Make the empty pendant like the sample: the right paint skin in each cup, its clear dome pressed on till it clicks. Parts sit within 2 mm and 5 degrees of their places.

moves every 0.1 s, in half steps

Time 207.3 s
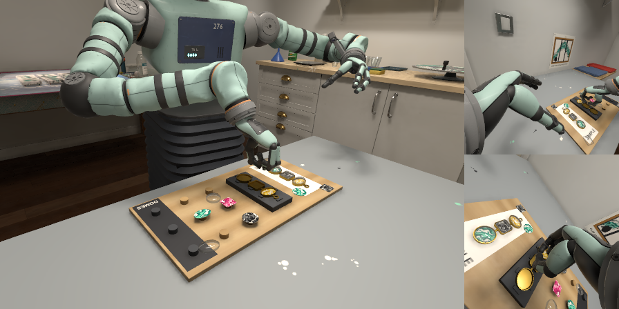C523 R519565385500600500579500438000t514530591i516548592m505537562e425530395 L569527432434560456453513588081t513510603i518411604m503411605e596510545

R538492490500490500500t499484501i498518500
R556494486500486500500t499489501
R564494486500484500500t499494500
R562496486500486498500t500498499
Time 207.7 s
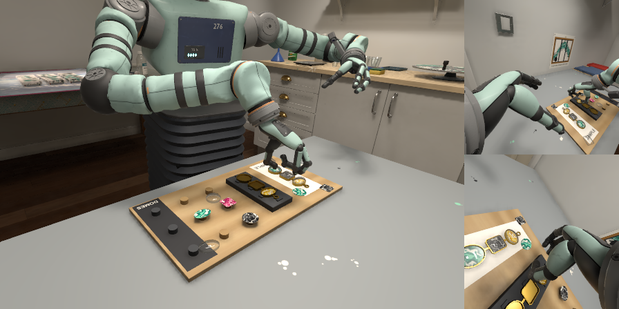C523 R531564382499600500585501447021t513516591i514562592m505537563e436528395 L569527432434560456453513587081t513510603i518411604m503411605e596510545

R550500490500488498500
R532502494498490498500
R518502496
R506502498500498500500
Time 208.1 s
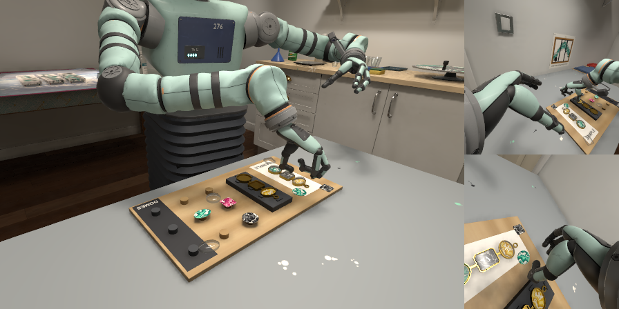C523 R538566380500600500588500452021t513516590i514563592m505537563e443527396 L569527432434560456453513588081t513510603i518411604m503411605e596510545

R500500500
hold
hold
hold
R500512506
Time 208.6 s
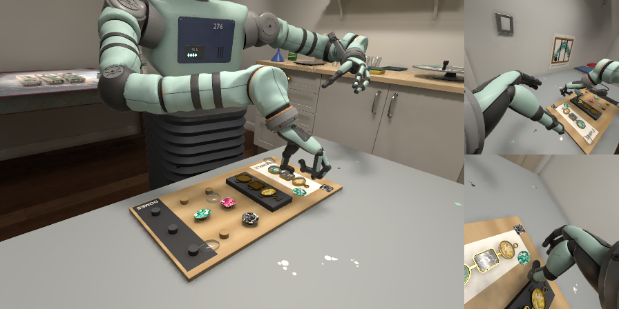C523 R539566380500600500588500452021t513516590i514563592m505537563e444527396 L569527432434560456453513587081t513510603i518411604m503411605e596510545

R502528512
R502536512
R500540508
R498530504
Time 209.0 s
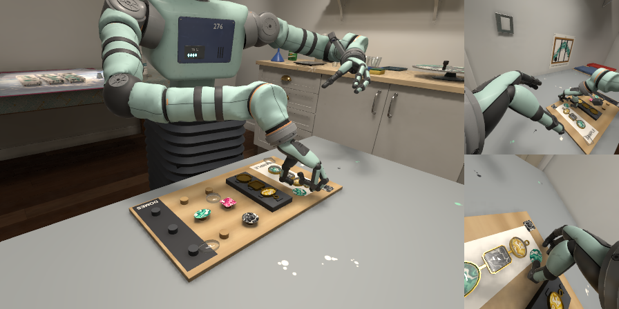C523 R539575383499600500588501452021t513516590i514563592m505537563e445531399 L569527432434560456453513587081t513510603i518411604m503411605e596510545

R498516500t500503500i500497500
R498508500t500505500i500495500
Ri500495500
R496500502t501503500i501495500
